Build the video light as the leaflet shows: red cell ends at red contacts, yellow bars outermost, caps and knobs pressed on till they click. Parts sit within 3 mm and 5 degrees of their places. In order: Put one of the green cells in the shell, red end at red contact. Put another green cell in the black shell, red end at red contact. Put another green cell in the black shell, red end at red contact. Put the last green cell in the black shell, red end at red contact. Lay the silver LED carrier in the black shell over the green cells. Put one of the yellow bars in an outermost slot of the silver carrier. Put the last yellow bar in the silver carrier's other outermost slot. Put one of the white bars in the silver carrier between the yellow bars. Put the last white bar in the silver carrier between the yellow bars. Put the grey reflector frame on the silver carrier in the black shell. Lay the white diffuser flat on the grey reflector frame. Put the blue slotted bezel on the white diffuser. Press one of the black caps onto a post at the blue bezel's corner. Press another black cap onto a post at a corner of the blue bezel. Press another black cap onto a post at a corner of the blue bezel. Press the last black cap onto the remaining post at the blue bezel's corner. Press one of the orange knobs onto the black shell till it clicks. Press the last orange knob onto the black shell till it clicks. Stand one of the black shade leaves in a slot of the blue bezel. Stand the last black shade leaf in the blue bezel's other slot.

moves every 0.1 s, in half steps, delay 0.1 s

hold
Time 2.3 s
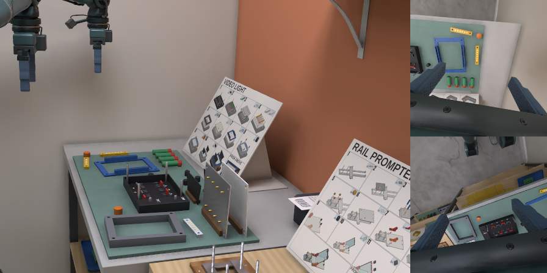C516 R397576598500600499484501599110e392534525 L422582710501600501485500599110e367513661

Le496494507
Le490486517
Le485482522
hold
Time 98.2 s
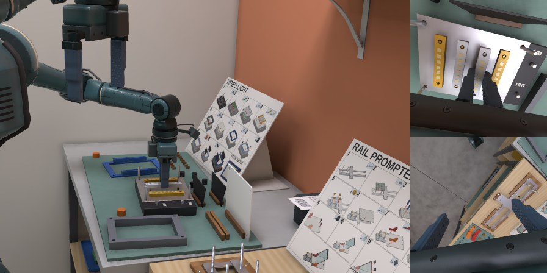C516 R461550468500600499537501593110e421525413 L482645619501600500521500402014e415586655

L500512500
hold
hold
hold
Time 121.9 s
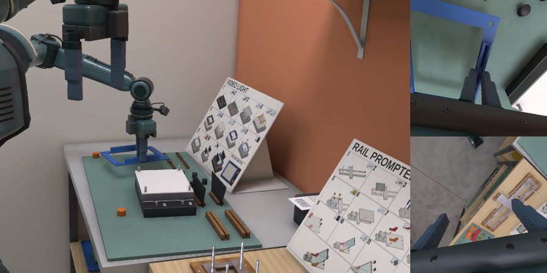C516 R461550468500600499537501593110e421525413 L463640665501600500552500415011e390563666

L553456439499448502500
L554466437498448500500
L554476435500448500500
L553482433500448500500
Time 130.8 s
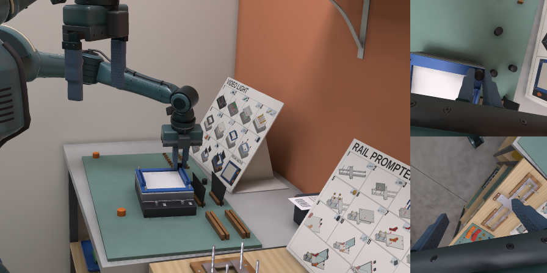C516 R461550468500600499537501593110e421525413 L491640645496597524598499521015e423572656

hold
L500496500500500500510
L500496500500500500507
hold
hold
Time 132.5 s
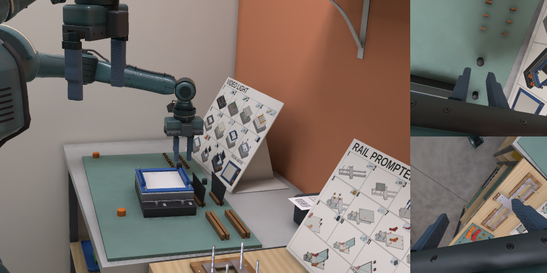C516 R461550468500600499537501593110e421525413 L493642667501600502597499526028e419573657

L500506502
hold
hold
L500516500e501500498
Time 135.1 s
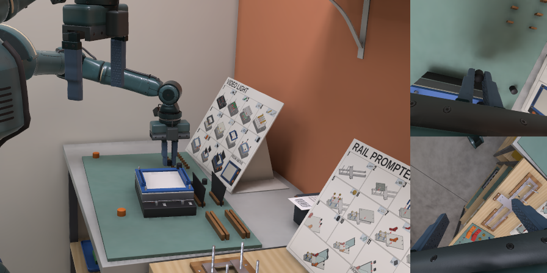C516 R461550468500600499537501593110e421525413 L482642657502600501597498525015e407570663

L432468435499502502500
L435476438499502502500
L446488450
L462502464500502502500
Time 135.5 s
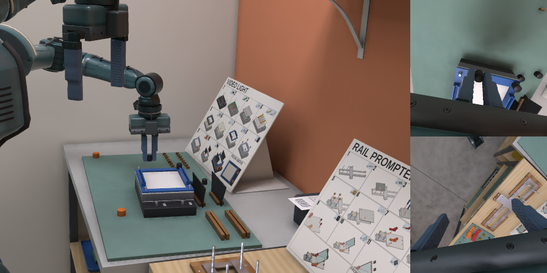C516 R461550468500600499537501593110e421525413 L468635644502600501597498523015e396565666

L478508479
L492506492498502500500
L498502499
hold
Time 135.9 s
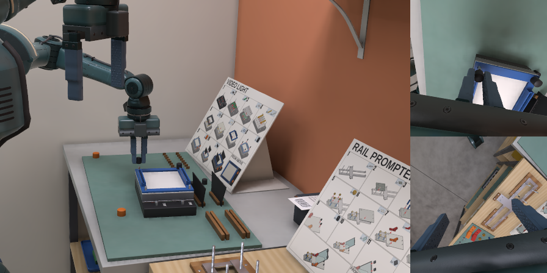C516 R461550468500600499537501593110e421525413 L462635639502600500597498522015e393565666

hold
L502512501
L503522503
L502526501
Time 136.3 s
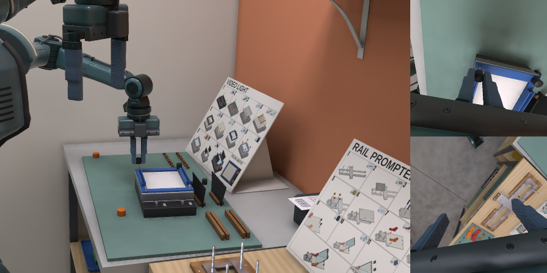C516 R461550468500600499537501593110e421525413 L463637639502600500598498522015e394565666

L500522500
L500518500
L500514500
L500518500
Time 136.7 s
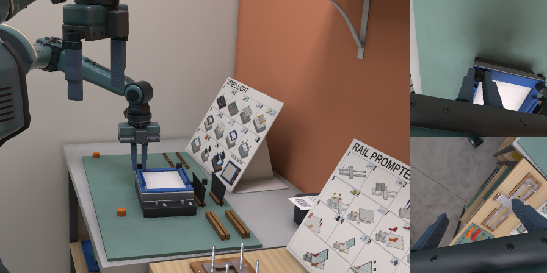C516 R461550468500600499537501593110e421525413 L463640639502600500597498522015e394566666

L500522500
L500522498
hold
hold
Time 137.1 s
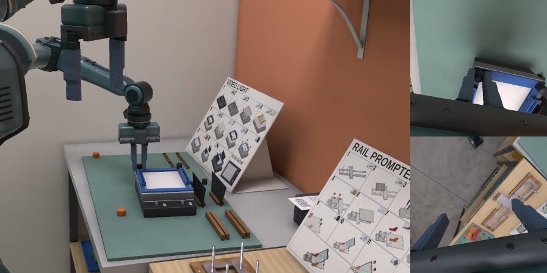C516 R460550468500600499537501593110e421525413 L463640639502600501597498522015e394566666

L500514498
L500508500
L500502500
L500496500500502500500
hold
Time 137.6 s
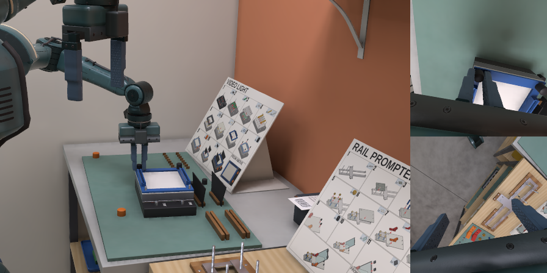C516 R461550468500600499537501593110e421525413 L463640639502600500597498522015e394566666

hold
hold
L500496500500500500510
L500496500500500500507
hold
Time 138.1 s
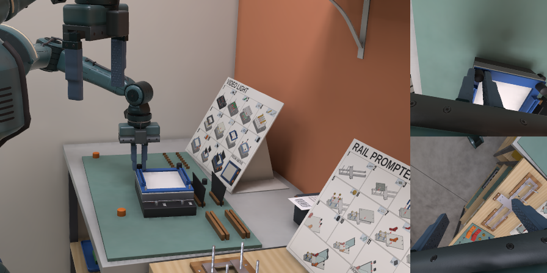C516 R461550468500600499537501593110e421525413 L463640639502600500598498521015e394566666

hold
L500490500
L500474500
L515458502500498500506
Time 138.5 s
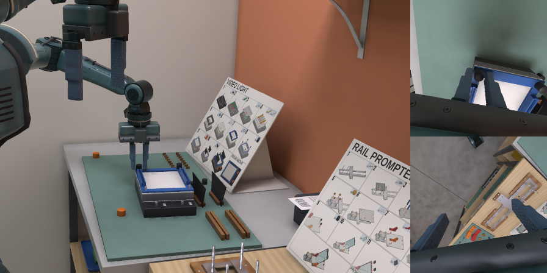C516 R461550468500600499537501593110e421525413 L463638639502600500598498521022e394565666

L540448511
L569454522500498500500e551504491
L592470528500498500500e572510484
L605486531500496500500e587516476
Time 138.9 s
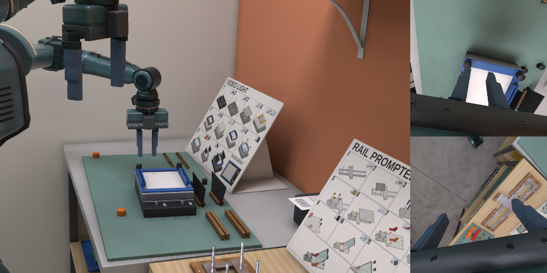C516 R461550468500600499537501593110e421525413 L470630642502600500597498523028e398565665

L607500531e591518469
L607516533500496500500e591518460
L603530532e591520452
L594546528502496500500e587524445
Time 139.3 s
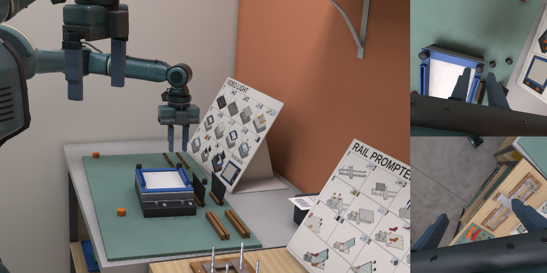C516 R461550468500600499537501593110e421525413 L492629648501600499597499525028e417569659

L580562523e580528441
L556566519e559528448
L530558511e537522466
L510540506501498498500e513514486
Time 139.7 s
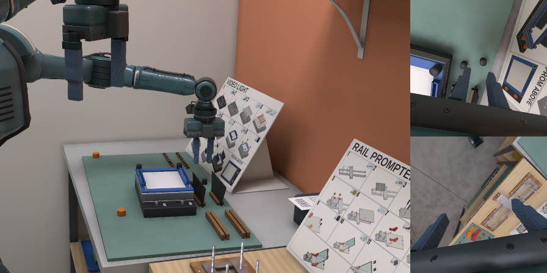C516 R461550468500600499537501593110e421525413 L509640653501600500596499527028e434574647

Le500508498
hold
hold
L500502500
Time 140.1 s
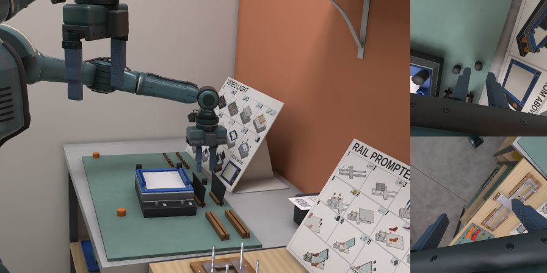C516 R461550468500600499537501593110e421525413 L510644654502600500596498527028e436576645

hold
L500504500
L500516500
L500528500500500502500
L500536500
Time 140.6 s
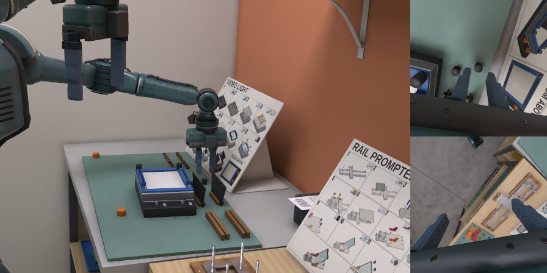C516 R461550468500600499537501593110e421525413 L510647654502600500596498527028e436577645

L502534500
L500530500
L500522500
L500512500
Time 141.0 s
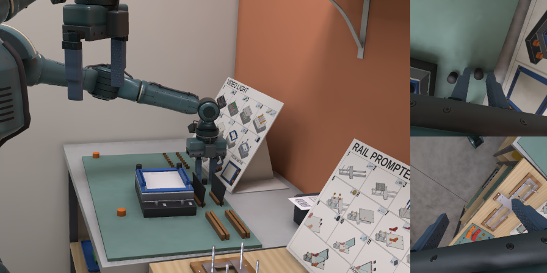C516 R461550468500600499537501593110e421525413 L510653654501600500596499527028e437580642

hold
L500502500
L500500500500502500472
L500500500
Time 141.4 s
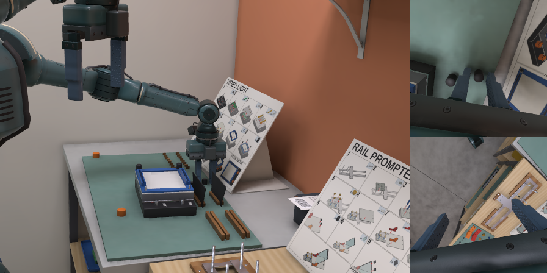C516 R461550468500600499537501593110e421525413 L510655654501600500596499527028e438581642

L500500500500500500500
hold
L500496500
L500478498
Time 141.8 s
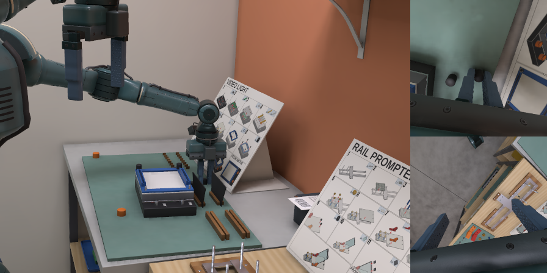C516 R461550468500600499537501593110e421525413 L510654654501600500596499527015e438581642

L498456492
L494436477500502500500
L489426457
L484430436
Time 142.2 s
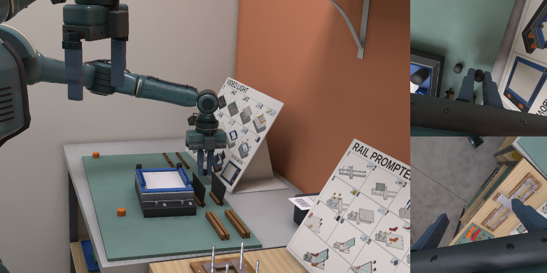C516 R461550468500600499537501593110e421525413 L509645650501600501597499526015e435577645

L482444420500502500500e485472520
L479460410499504502500e490480511
L478472405499504502500
L477482403
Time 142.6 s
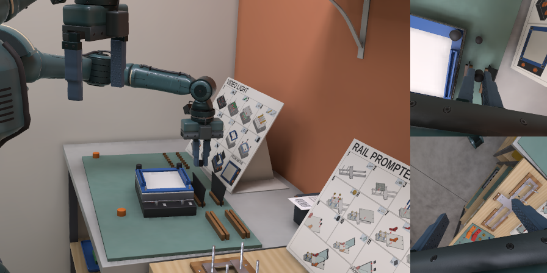C516 R461550468500600499537501593110e421525413 L506633633501600501597499524015e432572650

L475492401500502500500
L477502409
L481508418498504500500
L487516441
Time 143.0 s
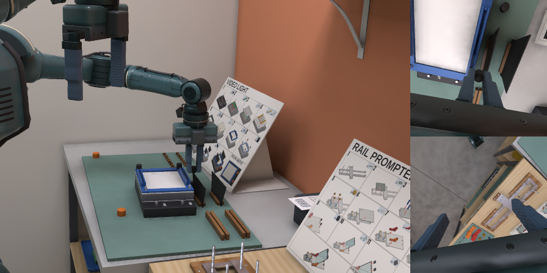C516 R461550468500600499537501593110e421525413 L501632614501600501597498523015e433573648

L491518463
L496514483
hold
hold
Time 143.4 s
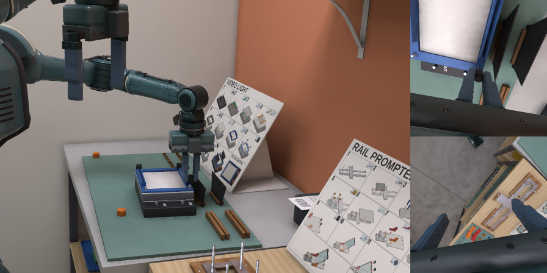C516 R461550468500600499537501593110e421525413 L499635607501600500598499522015e435575646

hold
L500510500
L498520500
L498524500
L500520502502502500500
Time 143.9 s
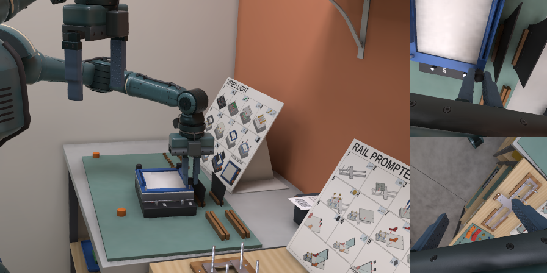C516 R461550468500600499537501593110e421525413 L499638607501600500598499522015e435576646

L500518500
L500514500500500500500
L500516500
L500520500
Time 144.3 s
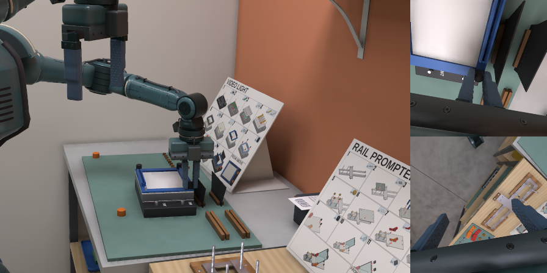C516 R461550468500600499537501593110e421525413 L499640607501600501598498521015e435577646

hold
L500520500
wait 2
L500512500e502496500
L500506500
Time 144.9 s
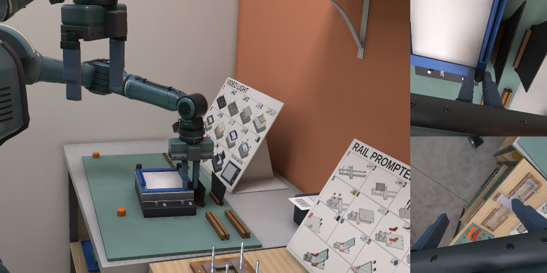C516 R460550468500600499537501593110e421525413 L499640607501600501598498522015e435577646

L500502500
L500498500
L500496500
hold
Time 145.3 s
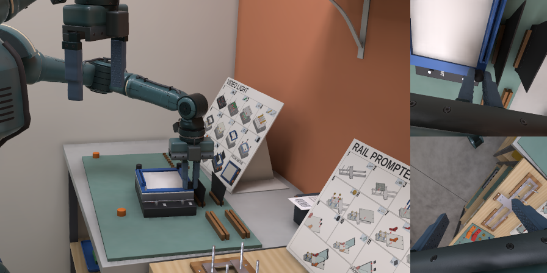C516 R461550468500600499537501593110e421525413 L499640607501600501598499521015e435576646

hold
L500496500500500500510
L500496500500500500507
hold
hold
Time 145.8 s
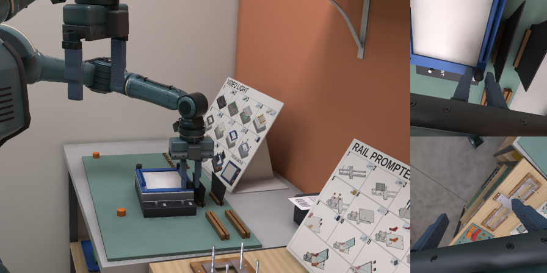C516 R461550468500600499537501593110e421525413 L499640607501600500598499522022e435576646

L500492500
L500478500
L501468510502494501506
L501468527505484505500
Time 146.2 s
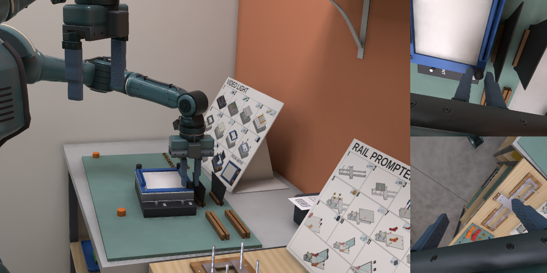C516 R461550468500600499537501593110e421525413 L499638607501600500598499521022e435575646

L502476547508476506500
L505484567508472508500
L506492581510468508500
L506500589512466507500
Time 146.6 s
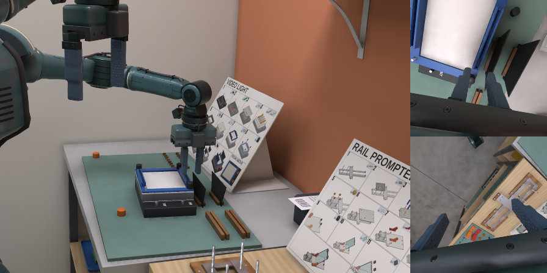C516 R461550468500600499537501593110e421525413 L500632616496600505593502536028e434573647

L504510590514468507500
L504518590514468507500
L504528581514470505500e509502494
L504538571514472505500e510506489
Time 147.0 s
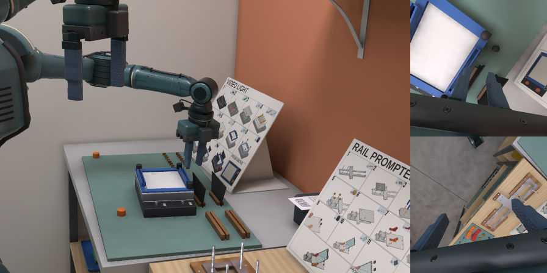C516 R461550468500600499537501593110e421525413 L501635637488598513580502560028e434573647

L503542553511476503500e511510487
L501542529507484502500
L501528512504492501500
L500512502
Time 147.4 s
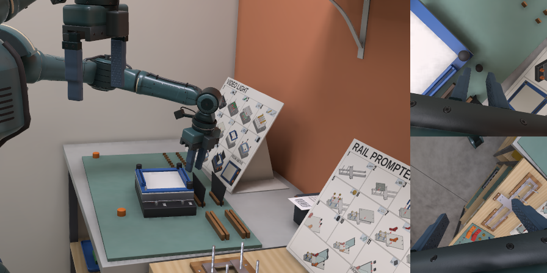C516 R461550468500600499537501593110e421525413 L501642646484597517571500571028e436574645

hold
hold
hold
L500516502
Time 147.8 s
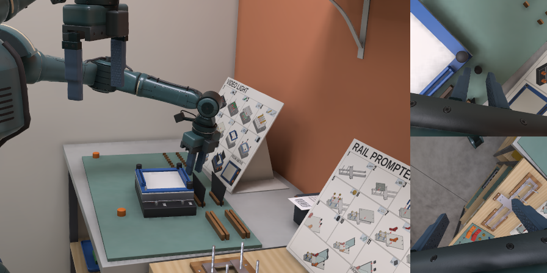C516 R461550468500600499537501593110e421525413 L501644646483597517570499571028e437575644

L500532502
L500540500
L500536500
L500532500
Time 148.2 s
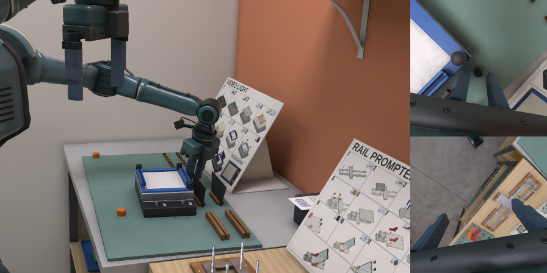C516 R461550468500600499537501593110e421525413 L501650647483597517570499571028e437577643

L500524500
L500514500
hold
hold
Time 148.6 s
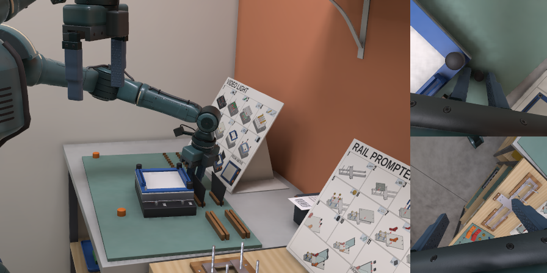C516 R461550468500600499537501593110e421525413 L501654647483597517570499571028e438580642

L500500500502500500472
hold
hold
hold
